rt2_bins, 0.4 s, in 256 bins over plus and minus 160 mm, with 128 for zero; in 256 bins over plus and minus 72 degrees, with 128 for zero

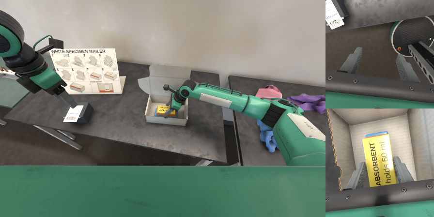R 565 -27 864, 4 46 -89, 99 -10 0, 55. L 389 329 1172, 0 0 -100, -51 -86 0, 71. Base. Head 0 55. Camera 126 1 1497, 57 0 -82, 0 -100 0

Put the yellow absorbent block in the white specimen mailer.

0 128 128 128 128 127 128 88 128 128 128 128 128 128 91 128 128 128 128 128
